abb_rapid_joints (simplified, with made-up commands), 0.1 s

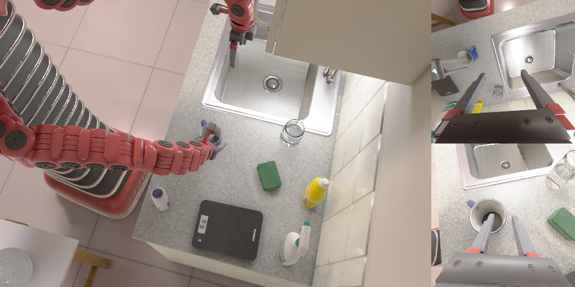R joints 30 30 -27 -6 -139 16 -79, 670 91 90, 11 59 -80, 98 -19 -1, 40. L joints 60 36 -29 5 17 -39 5, 646 302 325, 0 0 -100, 0 100 0, 80. Torso joints 841. Camera 843 -365 1355, -13 33 -94, 92 39 1
T_ROB_R: MoveAbsJ [29.7,29.7,-26.7,-6.4,-139.2,16.3,-79.0], v10, fine, tool0;
T_ROB_R: g_MoveTo 40.0;
T_ROB_L: MoveAbsJ [59.6,36.0,-28.6,4.9,17.2,-39.5,4.7], v10, fine, tool0;
T_ROB_L: g_MoveTo 80.0;
Set_torso [840.7];

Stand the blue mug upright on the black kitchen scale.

T_ROB_R: MoveAbsJ [25.1,29.0,-24.3,-6.3,-140.8,15.8,-79.4], v200, fine, tool0;
T_ROB_L: MoveAbsJ [59.6,36.0,-28.6,5.0,17.2,-39.6,4.7], v10, fine, tool0;
